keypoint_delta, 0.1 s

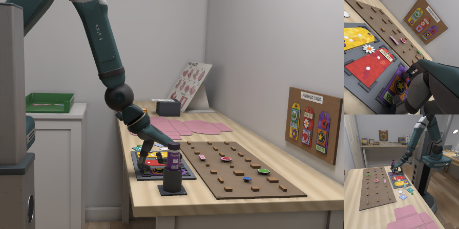R -22 339 1028, 1 100 -4, 98 0 18, 32, tips 15 14 109, 15 80 110, 6 44 69. Base. Camera 343, 1 17 99, 100 -4 0

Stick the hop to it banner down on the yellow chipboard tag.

R500500500496500499504500501t500500501i500500500m500500504 B500500500
